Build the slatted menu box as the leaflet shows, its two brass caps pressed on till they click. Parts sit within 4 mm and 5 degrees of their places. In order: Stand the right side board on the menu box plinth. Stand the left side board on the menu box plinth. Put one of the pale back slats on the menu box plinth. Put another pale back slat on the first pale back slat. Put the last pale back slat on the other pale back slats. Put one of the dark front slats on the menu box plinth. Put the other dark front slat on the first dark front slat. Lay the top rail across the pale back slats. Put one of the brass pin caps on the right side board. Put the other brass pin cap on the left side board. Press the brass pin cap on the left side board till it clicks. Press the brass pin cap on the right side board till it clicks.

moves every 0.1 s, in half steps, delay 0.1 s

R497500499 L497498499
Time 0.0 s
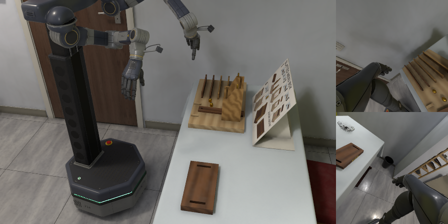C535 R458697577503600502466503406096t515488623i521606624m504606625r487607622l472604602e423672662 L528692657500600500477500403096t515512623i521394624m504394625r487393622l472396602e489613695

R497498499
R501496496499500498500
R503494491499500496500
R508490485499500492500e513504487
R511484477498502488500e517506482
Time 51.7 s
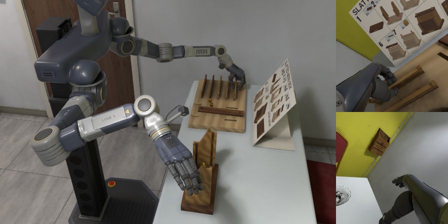C535 R506673418521591464547458422096t515488623i521606624m504606625r487607622l472604602e407658441 L588753669500600500402500521010t515466624i524441625m506441625r490459566l479461560e487694663

L498502500t500496500i500505500m500505500
Lt499500500i500506500m500505500
Lt500499500i500503500m500501500
Lt500492497i499503498m500502498r500500499l500500499
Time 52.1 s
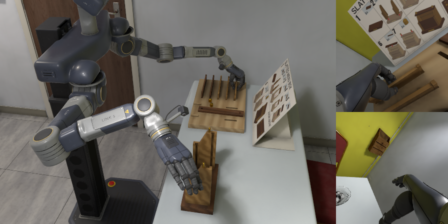C535 R506673417521591464547458422096t515488623i521606624m504606625r487607622l472604602e407658441 L588754669500600500402500521006t515467625i524446626m506446626r490459566l479461560e487694663

Lt502483494i498504497m500504497r500500497l500500497
Lt502480493i498507497m499507496
Lt502483494i498508497r500500497l501500497
Lr500500497l501499498
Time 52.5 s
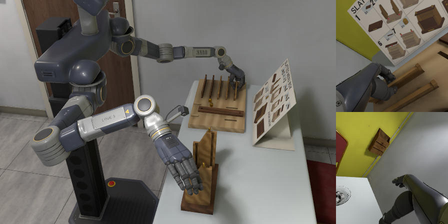C535 R506673418521591464547458422096t515488623i521606624m504606625r487607622l472604602e407658441 L588754669500600500402500521003t515463624i524445625m506445625r490460563l479461557e487694663

Lm500508496l501499498
Lr500500497l500500498
hold
L498496500r500499497l500500498
L498486500
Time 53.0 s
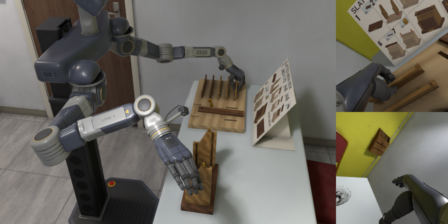C535 R506673418521591464547458422096t515488623i521606624m504606625r487607622l472604602e407658441 L588754669500600500402500521003t515463624i523445625m506445625r490459559l479460554e487694663

L498474500
L498454498r499499498l500499499
L499438490
L499430466e498480518
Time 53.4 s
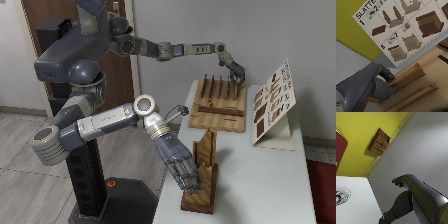C535 R506673418521591464547458422096t515488623i521606624m504606625r487607622l472604602e407658441 L588745668500600500402500521003t515463624i523445625m506445625r490458557l479459552e486692666

L501430438r500499499l500499499
L501436418
L502446407
L500452404
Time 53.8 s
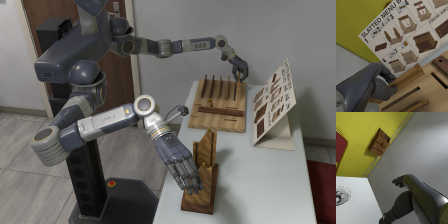C535 R506673418521591464547458422096t515488623i521606624m504606625r487607622l472604602e407658441 L588731652500600500402500521003t515463624i523445625m506445625r490457556l478458551e487690667

L495456402502500500500e519486490
L493460398e523482488
L491462398
L489464399
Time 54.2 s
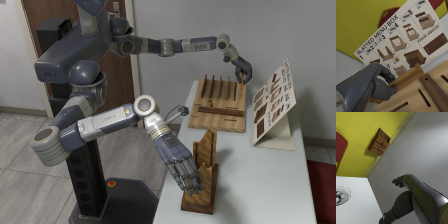C535 R506673417521591464547458422096t515488623i521606624m504606625r487607622l472604602e407658441 L587722630500600502402500520003t515463624i523445625m506445625r490457556l478458551e491687664

L487464399
L485466399
L483466399e533480467
L479468399e535476465
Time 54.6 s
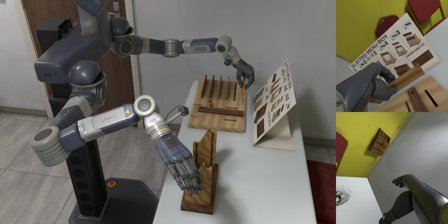C535 R506673417521591464547458422096t515488623i521606624m504606625r487607622l472604602e407658441 L584715607500600502402500520003t515463624i523445625m506445625r490457556l478458551e497684658

L477468400e535478459
L475470400e534480453
L473470400502502500500
L471470400
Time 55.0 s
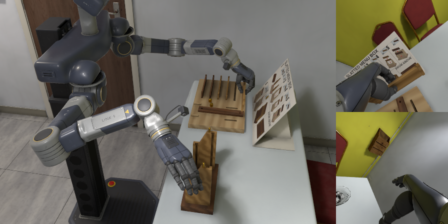C535 R506673417521591464547458422096t515488623i521606624m504606625r487607622l472604602e407658441 L579709585500600502402500521003t515463624i523445625m506445625r490457556l478458551e505679648

L469470400
L467472402e527476439
L465472403e526470433
L461474403
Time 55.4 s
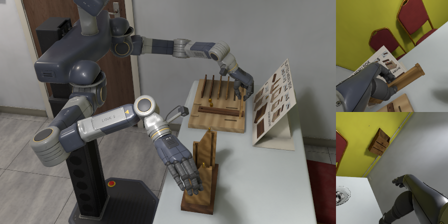C535 R506673417521591464547458422096t515488623i521606624m504606625r487607622l472604602e407658441 L572703563500600503402500521003t515463624i523445625m506445625r490457556l478458551e511674634

L459474403500500500500
L458474405
L456474405e509470421
L454476408502500498500
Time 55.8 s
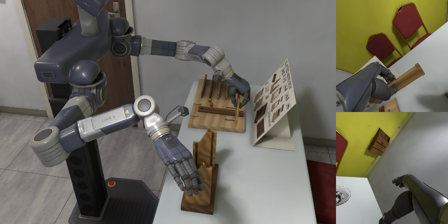C535 R506673417521591464547458422096t515488623i521606624m504606625r487607622l472604602e407658441 L563697541500600503402499521003t515463624i523445625m506445625r490457556l478458551e513669618

L452476408
L450480408
L446480410
L444482411e481472415
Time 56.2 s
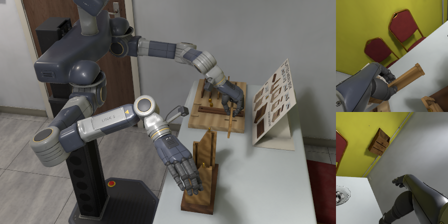C535 R506673417521591464547458422096t515488623i521606624m504606625r487607622l472604602e407658441 L552693521501600504402500521003t515463624i523445625m506445625r490457556l478458551e511665599

L442486411500500500500
L440490413
L439496417
L444506429
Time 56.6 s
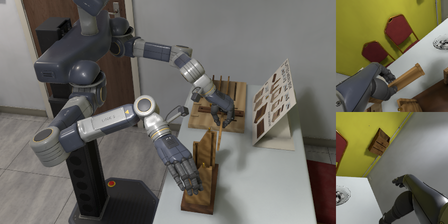C535 R506673417521591464547458422096t515488623i521606624m504606625r487607622l472604602e408658441 L539691501501600505402500521003t515463624i523445625m506445625r490457556l478458551e504660581

L453516444
L471522468
L487520487
L496512498
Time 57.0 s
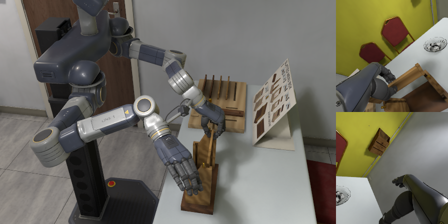C535 R506673417521591464547458422096t515488623i521606624m504606625r487607622l472604602e408658441 L532696492501600505402500521003t515463624i523445625m506445625r490457556l478458551e499661573

hold
hold
hold
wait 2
L497498506
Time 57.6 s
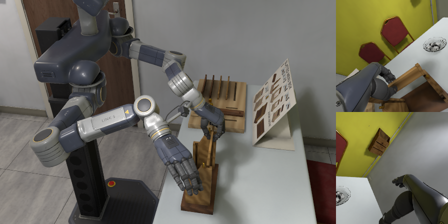C535 R506673417521591464547458422096t515488623i521606624m504606625r487607622l472604602e408658441 L532696492501600504402500521003t515463624i523445625m506445625r490457556l478458551e499662573

hold
hold
hold
L498500504500500496500
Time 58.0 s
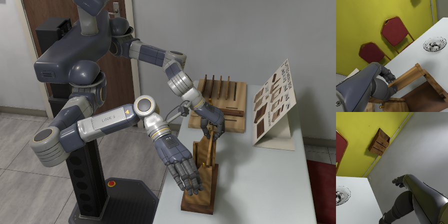C535 R506673417521591464547458422096t515488623i521606624m504606625r487607622l472604602e408658441 L532696493501600504402500521003t515463624i523445625m506445625r490457556l478458551e499662574

L497502506499500492500
L495504506499500492500
L495504506499500492500
L496504504
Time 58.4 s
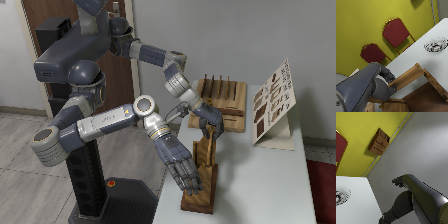C535 R506673417521591464547458422096t515488623i521606624m504606625r487607622l472604602e408658441 L532697493507600504402506521003t515463624i523445625m506445625r490457556l478458551e500663575

L498502504
Le500496500
hold
L498498502
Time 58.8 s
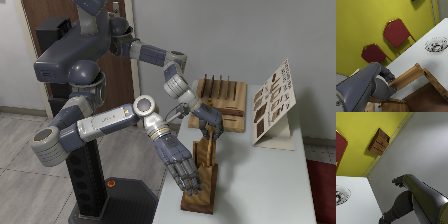C535 R506673417521591464547458422096t515488623i521606624m504606625r487607622l472604602e408658441 L532698493507600504402506521003t515463624i523445625m506445625r490457556l478458551e501663575

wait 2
L498500502
L498502500498502498500t502485495i498509497
L498506500
L498506502
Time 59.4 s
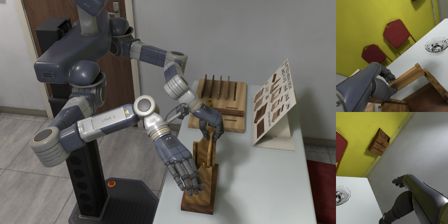C535 R506673417521591464547458422096t515488623i521606624m504606625r487607622l472604602e408658441 L532698493508600503403507522003t515463624i523445626m506445625r490457556l478458551e501664576

L496506498502500500500
L496504496
L496502496
hold
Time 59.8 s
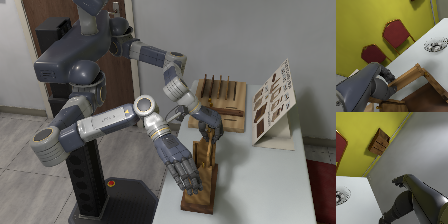C535 R506673417521591464547458422096t515488623i521606624m504606625r487607622l472604602e408658441 L532700492508600504403507522003t515463624i523445626m506445625r490457556l478458551e500664574

hold
L498498504
hold
L498500504498500500500
L498502502494498503500
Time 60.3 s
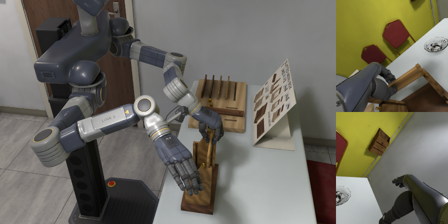C535 R506673417521591464547458422096t515488623i521606624m504606625r487607622l472604602e408658441 L532700492508600503403507522003t515463624i523445626m506445625r490457556l478458551e500665575

L500504504494498503500
L499506506494500503500
L499506508494500501500
L501506510494500501500
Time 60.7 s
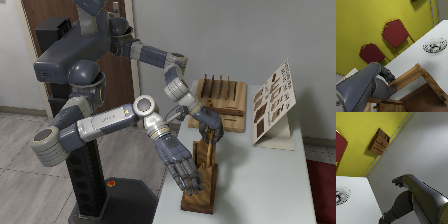C535 R506673417521591464547458422096t515488623i521606624m504606625r487607622l472604602e408658441 L532702493506600499402506521003t515463624i523445626m506445625r490457556l478458551e501667577

hold
hold
L496498502
hold
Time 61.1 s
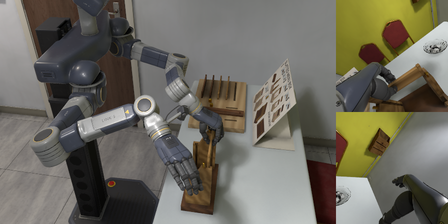C535 R506673417521591464547458422096t515488623i521606624m504606625r487607622l472604602e408658441 L532702493506600498402506521003t515463624i523445626m506445625r490457556l478458551e502667578

hold
L498508504
L498520504
L498538502e498516504
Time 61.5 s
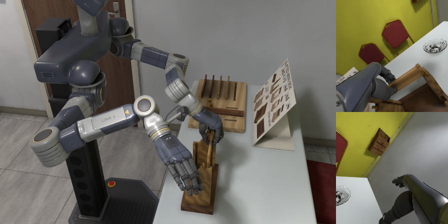C535 R506673417521591464547458422096t515488623i521606624m504606625r487607622l472604602e408658441 L532705493506600498402506521003t515463624i523445626m506445625r490457556l478458551e502669579

L498552502e498520504
L498560502
L498562502498500500500
L498562502
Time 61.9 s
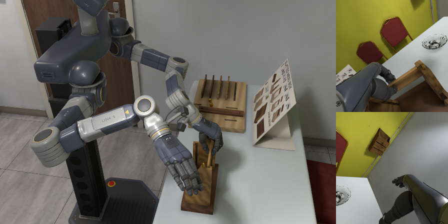C535 R506673417521591464547458422096t515488623i521606624m504606625r487607622l472604602e408658441 L532717493506600497402506521003t515463624i523445626m506445625r490457556l478458551e501675580

L498562502
L496564502
L498564502500500498500e490524499
L498562502e490522499
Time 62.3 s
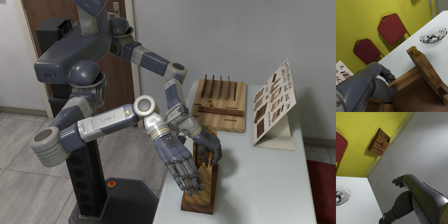C535 R506673417521591464547458422096t515488623i521606624m504606625r487607622l472604602e408658441 L532732493506600497402507521003t515463624i523445626m506445625r490457556l478458551e500681580

L498560502e488524497
L498558504e488524497
L498550502
L498534502
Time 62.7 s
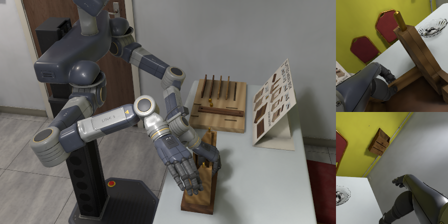C535 R506673417521591464547458422096t515488623i521606624m504606625r487607622l472604602e408658441 L532745493506600497402507521003t515463624i523445626m506445625r490457556l478458551e497686579

L498518502
L498508502
hold
hold
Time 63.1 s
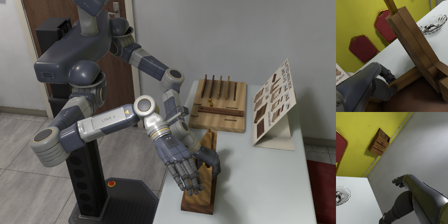C535 R506673417521591464547458422096t515488623i521606624m504606625r487607622l472604602e408658441 L532748493506600497402507521003t515463624i523445626m506445625r490457556l478458551e496687579

Lt501488496i499507497m499505498
Lt500496499i500502499m500502499
Lt500501500i500499500m500499500
Lt500502500i499498500m500498500
Lt500503500i499497500m500497500
Lt500504500i500496500m500496500
Lt500510500i500489500m500489500r500500503l501502502
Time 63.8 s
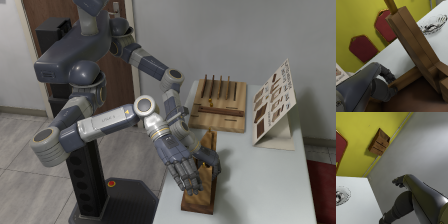C535 R506673417521591464547458422096t515488623i521606624m504606625r487607622l472604602e408658441 L532748493506600497402507521009t515466624i523442626m506442625r490457556l478458551e496687579

Lt500508500i501490500r500501504l501502505
Lt500505500r500502507l500501504
Lr500501504l500501503
Lr500499503l500500502
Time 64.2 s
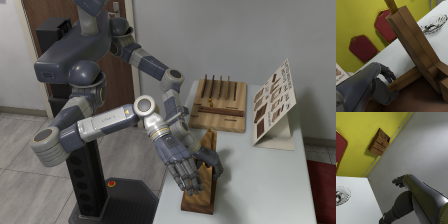C535 R506673417521591464547458422096t515488623i521606624m504606625r487607622l472604602e408658441 L532748493506600497402507521027t515474624i524432626m506432625r490459562l478460555e496687579

Lr500500502
Lr500500502l500500502
hold
Lr500501501l500500502
Lr500501501
Lr500501501l501500501
hold
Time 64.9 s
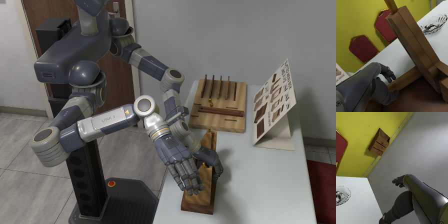C535 R506673417521591464547458422096t515488623i521606624m504606625r487607622l472604602e408658441 L532748493506600497402507521028t515475624i524432626m506432625r490460566l479461559e496687579

hold
L498488502
L498474502
L498452502
L496432502
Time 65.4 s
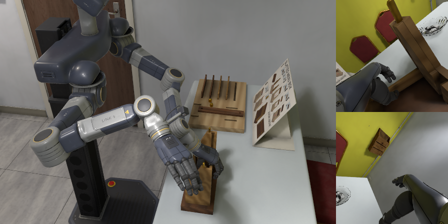C535 R506673417521591464547458422096t515488623i521606624m504606625r487607622l472604602e408658441 L532742493506600497402507521028t515475624i524432626m506432625r490460566l479461559e498686580

L498418502e514466503
L498412502e514460501
L498410502e512458499
L498410502e510456497
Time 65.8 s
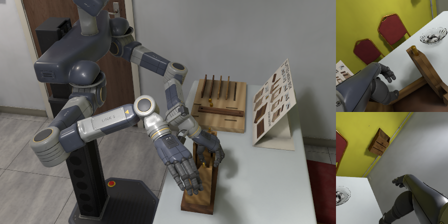C535 R506673417521591464547458422096t515488623i521606624m504606625r487607622l472604602e408658441 L532724493507600497402507521028t515475624i524432626m506432625r490460566l479461559e501678580

L499408506e510454497
L499406512500500498500
L498404528497500492500
L500406544497500486500
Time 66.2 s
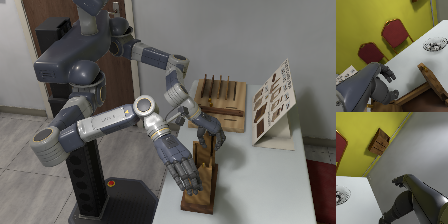C535 R506673417521591464547458422096t515488623i521606624m504606625r487607622l472604602e408658441 L532703496509599496403510521028t515475624i524432626m506432625r490460566l479461559e504669582

L502414564496500482500e529470552
L505424578496500480500e529474562
L506436588496500480500e529480576
L506444592496500480500
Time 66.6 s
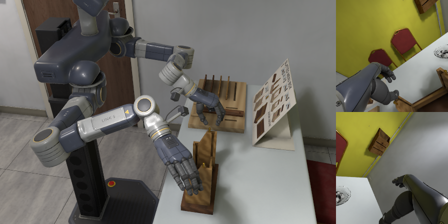C535 R506673417521591464547458422096t515488623i521606624m504606625r487607622l472604602e408658441 L534686511524597492405525520028t515475624i524432626m506432625r490460566l479461559e511663596

L509454598496500480500
L511462601496500482500
L513470605497500484500e506500596
L513476607497500484500e499500604
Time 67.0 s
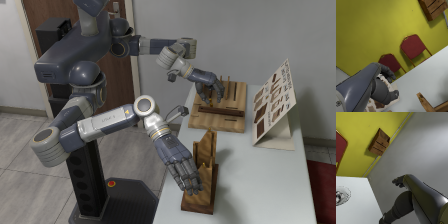C535 R506673417521591464547458422096t515488623i521606624m504606625r487607622l472604602e408658441 L537677533537592489410538520028t515475624i524432626m506432625r490460566l479461559e514663616

L515482607499500486500e491506607
L515488607499498488500e481514606
L517492607499498490500e472518611
L517498607499500492500e460524612
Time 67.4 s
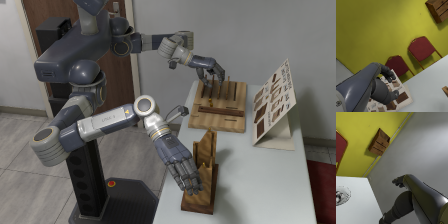C535 R506673417522591464547458422096t515488623i521606624m504606625r487607622l472604602e407658441 L542674556546588488414547518028t515475624i524432626m506432625r490460566l479461559e510665641

L519504607e448530613
L521504607500500496500e435532608
L521510607e424534599
L521516607e417538586
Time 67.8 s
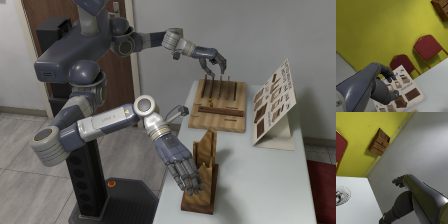C535 R506673417521591464547458422096t515488623i521606624m504606625r487607622l472604602e407658441 L547675579549587488415550519028t515475624i524432626m506432625r490460566l479461559e496672664

L523518604500498502500e414536576
L525522602500498504500e413530564
L525526602501500506500e414526552
L525530602503500508500e419522543
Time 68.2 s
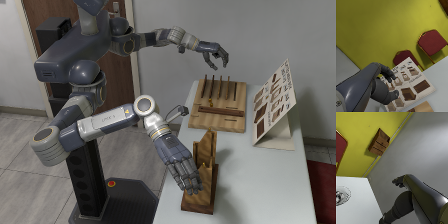C535 R506673417521591464547458422096t515488623i521606624m504606625r487607622l472604602e408658441 L553680601546588488414548518028t515475624i524432626m506432625r490460566l479461559e477679679

L527534600503500508500e429514532
L526538596503500510500e440508525
L528542596503498512500e451504518
L528544594503498514500e463500513
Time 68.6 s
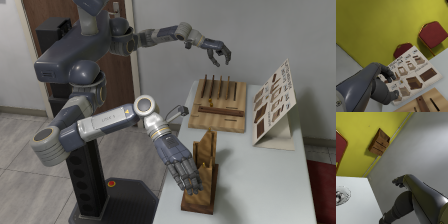C535 R506673417521591464547458422096t515488623i521606624m504606625r487607622l472604602e408658441 L559689623539591491411540519028t515475624i524432626m506432625r490460566l479461559e464681685

L528548592503500514500e475498508
L528550588503500516500e488496505
L530554586506500518500e496494504
L529558584506500518500e508496499
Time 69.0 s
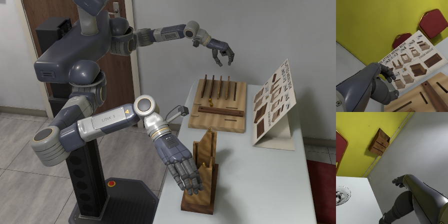C535 R506673418521591464547458422096t515488623i521606624m504606625r487607622l472604602e408658441 L565701642528596493406528520028t515475624i524432626m506432625r490460566l479461559e460680687

L529564580506500518500e516500495
L527568576506498518500e523502492
L526574572506498518500e529502489
L526578566506500520500
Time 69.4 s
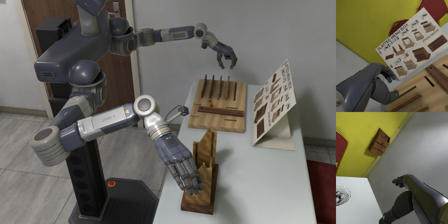C535 R506673418521591464547458422096t515488623i521606624m504606625r487607622l472604602e408658441 L572716659514599497403514520028t515475624i524432626m506432625r490460566l479461559e465681685

L523582558506500518500
L518586551503498516500
L513580539503498512500
L508570523503500508500e524516480
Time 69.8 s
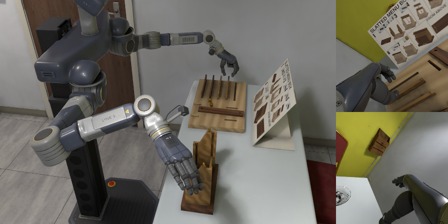C535 R506673418521591464547458422096t515488623i521606624m504606625r487607622l472604602e408658441 L576735670501600500402501520028t515475624i524432626m506432625r490460566l479461559e473685680

L503550512e515508489
L501532506502500500500e507510491
L498514502
hold
